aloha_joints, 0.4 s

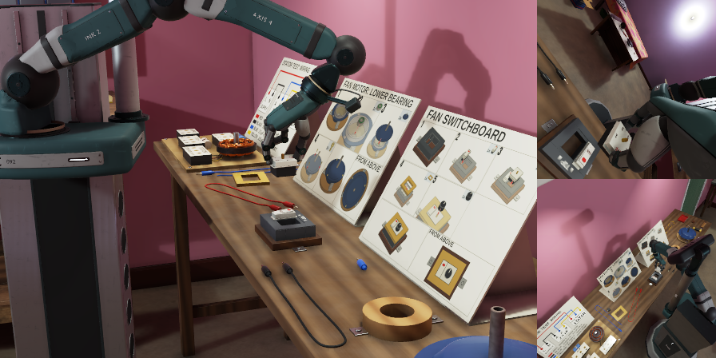R joints -81 55 60 105 150, 137 505 173, -32 -8 -94, 25 -97 0, 26, tips 14 19 124, 15 73 125, 7 45 63. Torso joints 628. Base. Camera 1606 447 509, -97 2 -25, 3 100 -3
[-1.411, 0.965, 1.052, 1.840, 2.617, 0.27, 0.014, 0.019, 0.124, 0.015, 0.073, 0.125, 0.007, 0.045, 0.063, 0.628, 0.000, 0.000, 0.000]

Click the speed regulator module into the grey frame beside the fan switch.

[-1.405, 1.063, 1.001, 1.794, 2.607, 0.11, 0.016, 0.032, 0.122, 0.017, 0.060, 0.123, 0.007, 0.045, 0.063, 0.628, 0.000, 0.000, 0.000]
